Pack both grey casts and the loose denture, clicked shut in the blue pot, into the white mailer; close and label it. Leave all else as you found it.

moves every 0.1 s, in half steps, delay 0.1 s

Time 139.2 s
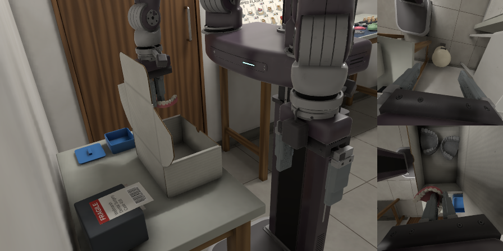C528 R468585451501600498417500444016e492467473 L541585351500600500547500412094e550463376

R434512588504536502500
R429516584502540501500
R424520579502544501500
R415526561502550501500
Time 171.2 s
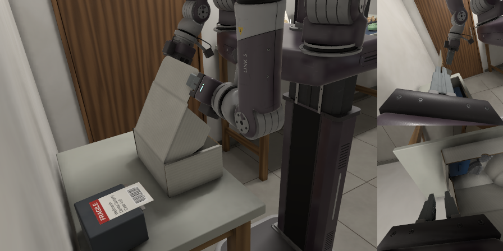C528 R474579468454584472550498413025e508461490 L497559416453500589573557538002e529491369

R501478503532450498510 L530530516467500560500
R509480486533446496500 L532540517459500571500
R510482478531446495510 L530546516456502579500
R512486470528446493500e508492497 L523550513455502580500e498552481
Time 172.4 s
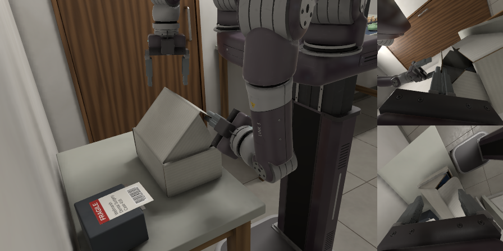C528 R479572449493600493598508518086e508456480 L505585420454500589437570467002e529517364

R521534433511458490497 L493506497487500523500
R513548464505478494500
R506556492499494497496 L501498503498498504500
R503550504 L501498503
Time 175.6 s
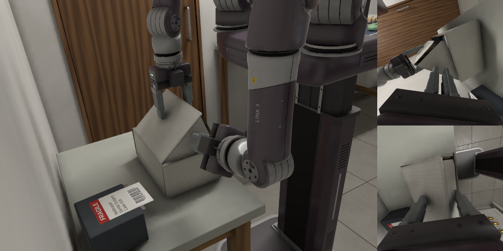C528 R483587435500600500589500545069e502469463 L496590400450527583464580453012e532506361

hold
hold
hold
hold
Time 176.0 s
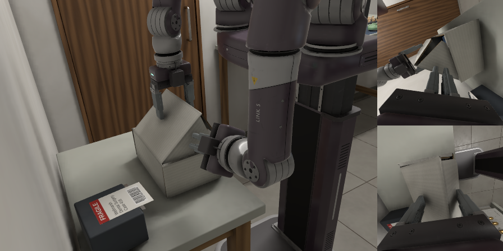C528 R483587435501600500589499545077e502469463 L496589400450526583464580453012e532506361

hold
hold
L490500497500498491500
L478504490500496482500
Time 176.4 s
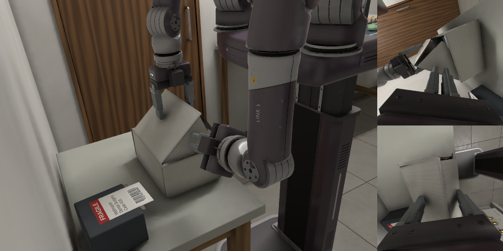C528 R483587435501600500589499545077e502469463 L496589400450526583464580453012e532507361

L464508483499492471500
L455512478498490462503
L449512476498490457500
L444516473497488456497
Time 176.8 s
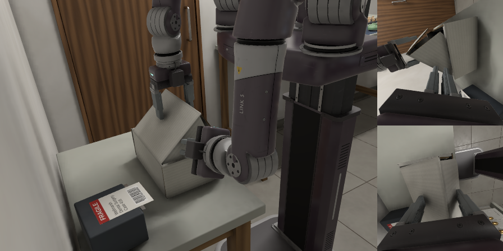C528 R483587435501600500589499545077e502469463 L489591397453537580483585451012e528504364

L441520476497488456500
L441520479499488460500
L452516484499490469500
L468512489498494477500
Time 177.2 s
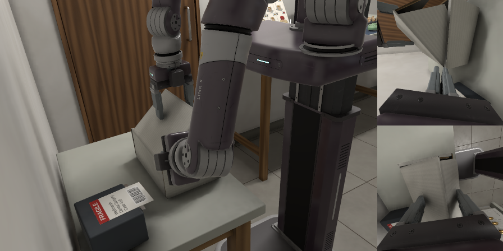C528 R483587435501600500589499545077e502469463 L476595392461552576514585449009e521504369

L483506494
L496502500499498497500
hold
hold
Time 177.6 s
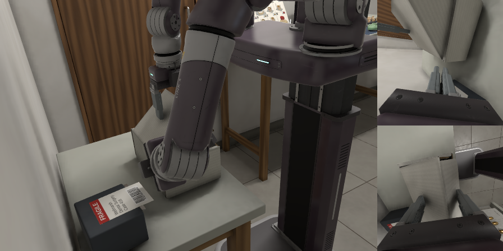C528 R483587435501600500589499545077e502469463 L471597390465557575524583449009e519506370

L490512517
L476528535
L470540552
L472544562
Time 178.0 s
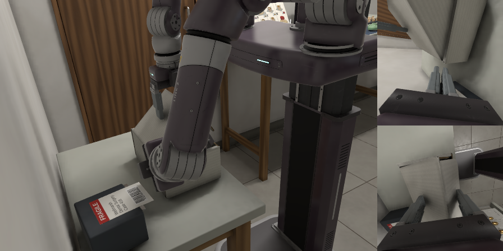C528 R483587435501600500589499545077e502469463 L469600393464556574524583449009e517508372

L479540557
R499500502499500502497 L487530545
R497502501498500504500 L495516529
R494504499497500507490 L501504516
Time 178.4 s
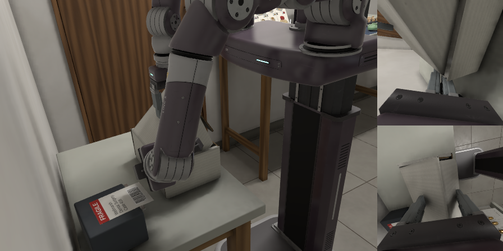C528 R483587435500600500589500545075e502469463 L465609404465557574524582449009e511514378

R490506497493500510490 L504500506
R488506497493498510490
R487506496494498513486
R488506497495498511492 L501498503
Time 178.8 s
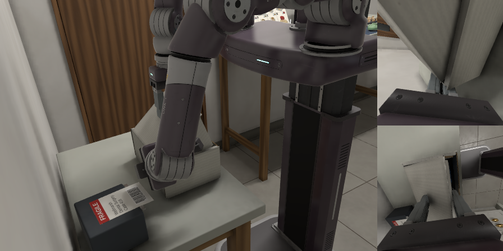C528 R481587434495600497589506546056e503469463 L465610406464556574524583449009e511515379

R495508497496500509500
R501510503497502507500
R506514505494502508500
R514518509493500510507
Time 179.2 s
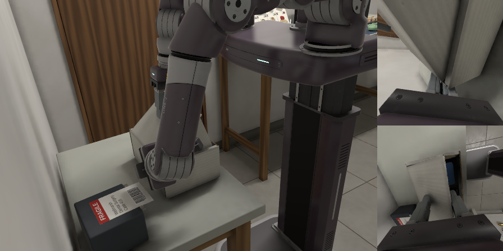C528 R480588434487599494588515546050e504470464 L465610406464557574524582449009e511515379

R520522510492500512500
R523524511493500510508
R521520512494500508500
R516516512497500507500
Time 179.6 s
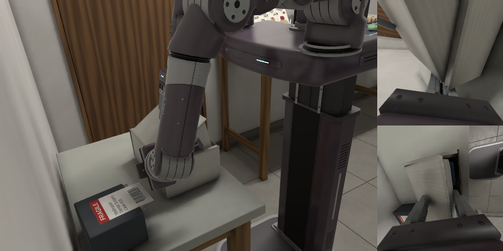C528 R482592435478597488586525545061e511475469 L465610406464556574524583449009e511515379

R509512509498500504500
hold
hold
hold
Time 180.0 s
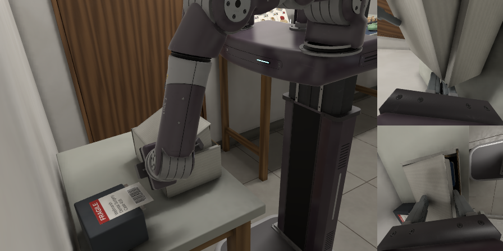C528 R484594435473595486584530544061e515479473 L465610406464556574524583449009e511515379

R506502505506500487500 L510490485502498501500
R508504506512500479505 L522480464504496502504
R508510506514500476500 L532470438505496504500
R510514507513500477504 L540462421506494505504
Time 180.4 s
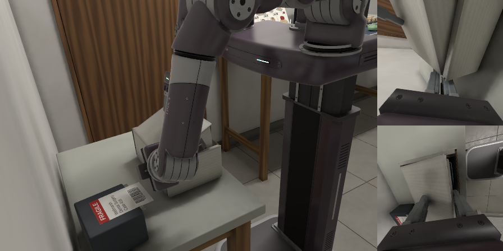C528 R485594436480598489586522545066e511475468 L467608403463555575524583450013e513514376

R509518509511500481500 L542460416507490508500
R509520509510500483500 L541466420511486510503
R506520510509500486500 L533480436515480514500
R505518509507500490500 L524494454520476518500
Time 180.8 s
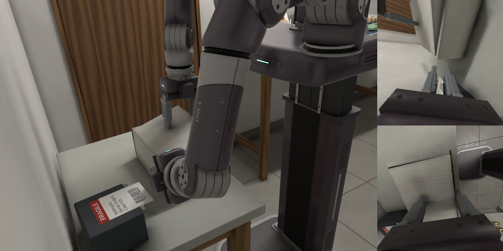C528 R486597436495600497588506547070e501473456 L474601385454549574523587457020e523511365

R503514508 L516504468521474521500
R504512506 L509510476521474521505
R502510505501502498500 L507512481522474519500
R502508505 L508514484522474519500
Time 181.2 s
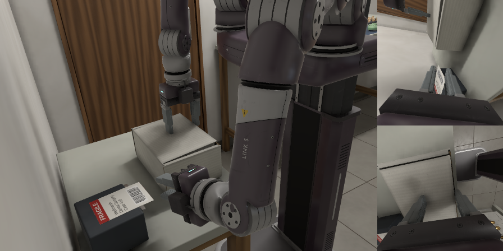C528 R487600437499600500588501547071e499476454 L478601376436530571517595475025e532521358

Re492504489 L508514484521474521500e514538493
R502504505501500498500 L506514483519474520503
L507514486518476518500
L505512489515480514500
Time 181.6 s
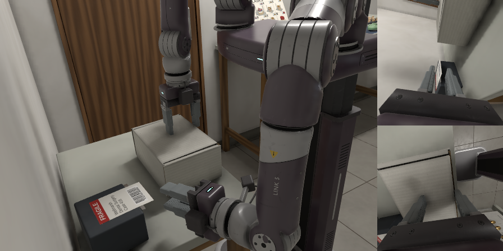C528 R487600437499600499589501546070e498476453 L479604371421510560506599492028e536533354

L503504495509488509500
hold
hold
L501498503
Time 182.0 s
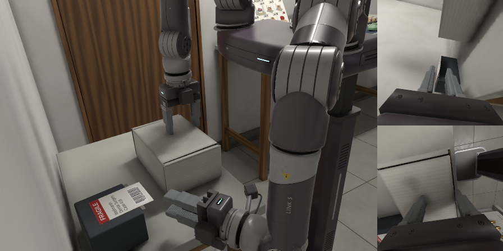C528 R487600437499600499589501546070e498476453 L480606370415500553500600500028e539540355

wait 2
L498498504
hold
L500498504
hold
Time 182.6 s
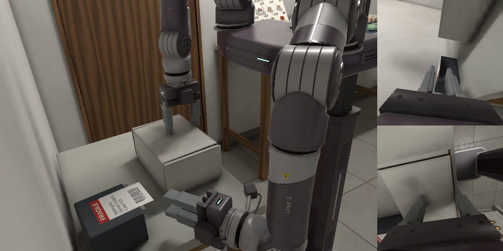C528 R487600437499600499589501546070e498476453 L480606370415500553500600500028e539540355

hold
hold
R502490505 L482496509
R499472506501500498494 L465496517500500500496
R488452501 L461498521
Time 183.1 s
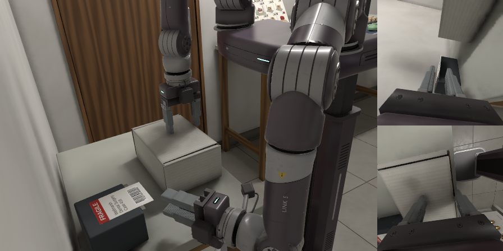C528 R487599437500600500589501546068e498476454 L477606371415500553500600500028e538540355

R478442500501500498486 L463498522498500499496
R459446498 L467498522
R443458495500500500486 L473498518500500500500
R435468493 L486498511
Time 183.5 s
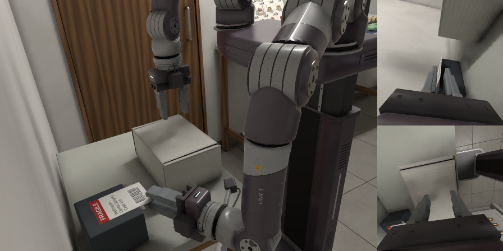C528 R481588437500600500589500546038e498468460 L470606375415500553500600500019e531540359

R435470491502500501494 L496498505500500500480
R449476495
R466484497
R484492501
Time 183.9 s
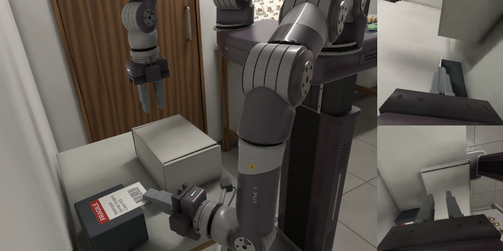C528 R468583435500600500589499546030e494467463 L468606376415500553500600500000e530540360

hold
hold
R502498501
L503496504
L503484504
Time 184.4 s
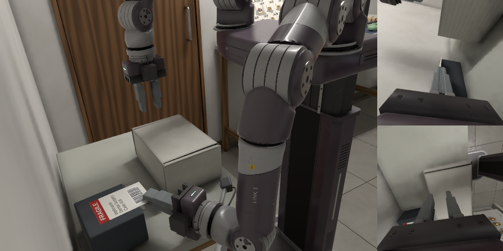C528 R467582435500600500589500546030e493467464 L468606376415500553500600500000e530540360

L505470504
L508456506
L512444508
L510434511
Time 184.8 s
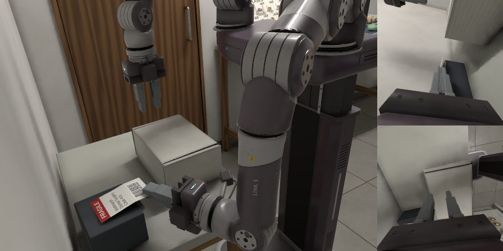C528 R467582435500600501589500546030e493467464 L469601376415501553500600500000e530534359

L511430514
L518438531
L526452548499504502500
L531472564
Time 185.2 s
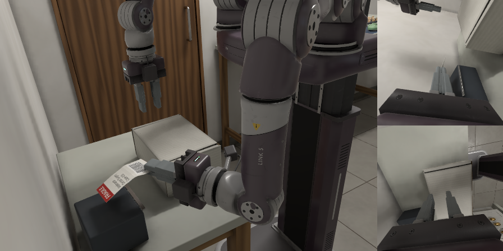C528 R467582435500600501589500546030e493467464 L472588379415501553501600500000e530520358

L533490574502506501500
L536498577
L536502577500504500500
L536504577499504502500
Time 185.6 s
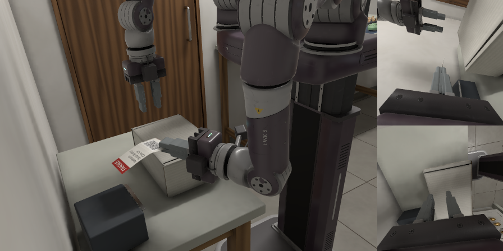C528 R467582435500600501589500546030e493467464 L479584393416500555501600500000e528516360

L535504579499506502500
L536502577
L534502576500504500500
L534502576502504501500
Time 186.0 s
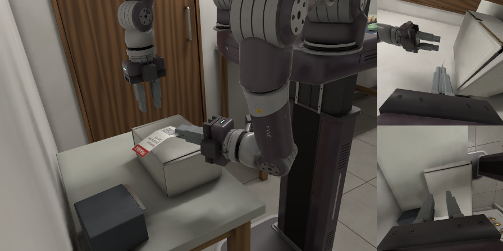C528 R467582435500600500589500546030e493467464 L487585409418500557500600499000e526519363

L533504574502506501500
L529502560
L521502543
L513500524
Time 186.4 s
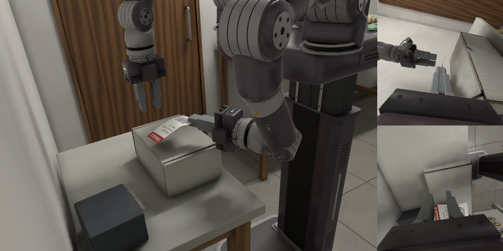C528 R467582435500600500589500546030e493467464 L494586423419500559500600500000e523524368

hold
hold
hold
hold
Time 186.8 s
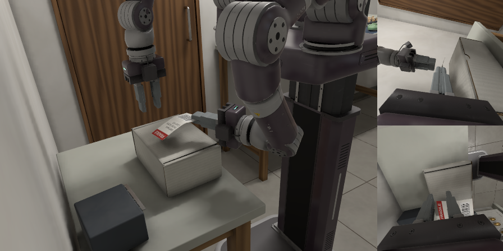C528 R467582435500600500589500546030e493467464 L496587426419500559500600500000e522526369

R508504488498500499495 L501508503
R516512472498500499485 L501520503
R525520452 L502526501
R529526440499500502493 L500526500
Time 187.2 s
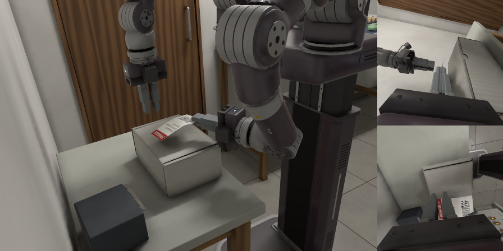C528 R468583432500600500589500546015e494469462 L496589426419500559500600500000e522528369

R530532441 L498522499
R526536450 L496516498
R516544470 L494508499
R508548488 L494502499
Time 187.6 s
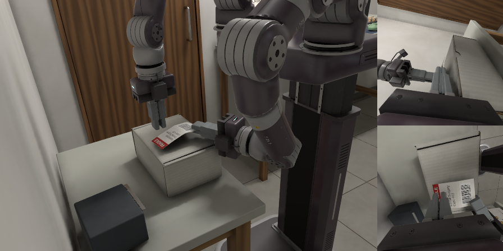C528 R474590420500600500589500546007e496476453 L495594425419500559500600500000e522532370

R503540499
R501528503500498500503
R501520503500498500503
R501514503498500499497
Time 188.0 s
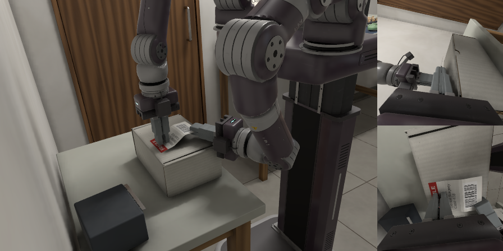C528 R474599418500600500588500547010e495483449 L494594425419500559500600500000e522532370

R501508503
hold
hold
hold
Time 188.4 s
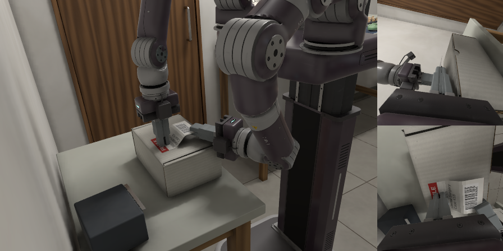C528 R475600418501600500588499547004e494484449 L494594425419500559500600500000e522532370

R499506502499500502500
hold
hold
L501498503500500500500
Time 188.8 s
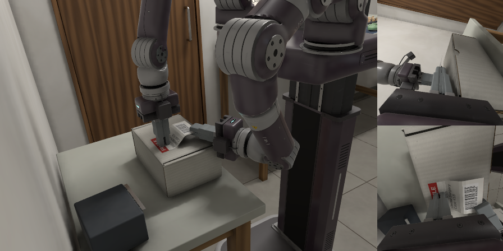C528 R475600418501600500588499547004e494484449 L494594424419500559501600500000e522532370

hold
hold
hold
L501498503500500500500
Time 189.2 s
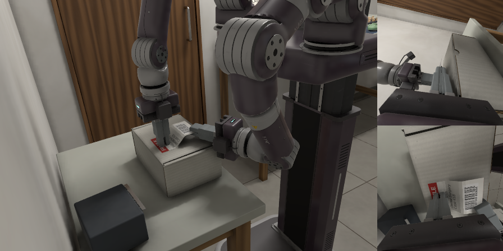C528 R475600418501600500588499547004e494484449 L494594424419501559501600500000e521532370

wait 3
L499498502500500500511
hold
R499506502
hold
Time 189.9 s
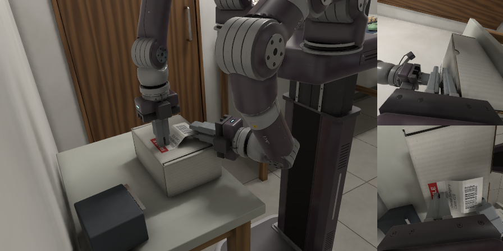C528 R474600418500600500588500547004e494484449 L494594425419501559501600500011e521532370

L502500501
L511498496499500502500
L523496489
L540494477499500502500
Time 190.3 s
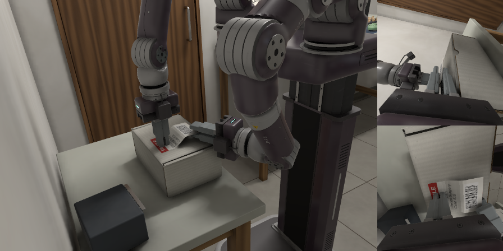C528 R474600418500600500588500547004e494484449 L495594424419501559501600500011e522532369

L554494466
R501496503 L565488458
R505482504 L571482454
R518474513 L573478455
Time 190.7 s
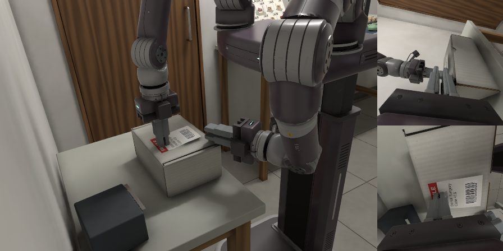C528 R474600418500600500588500547004e494484449 L505593417419500558500600500011e539531357

R539476525 L570476456
R544492528 L558478466
R535508524 L543484476
R519518516 L521492488
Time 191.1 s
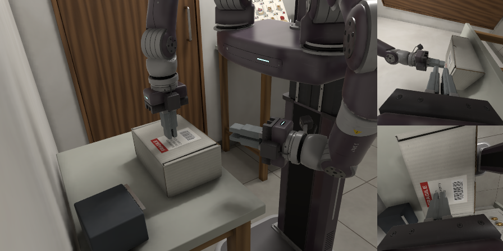C528 R481596421500600500588500547004e498478450 L519589407419500558500600500011e562525348

R505520507 L507498495
R501514503
R501506503500500500518
R501496503
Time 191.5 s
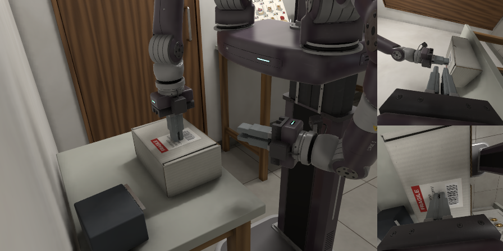C528 R483600423500600500588500547004e498480449 L521588405419500559500600500011e567524347

R503486504500500500533 L501498503
R502484501
R501494503
R501506503
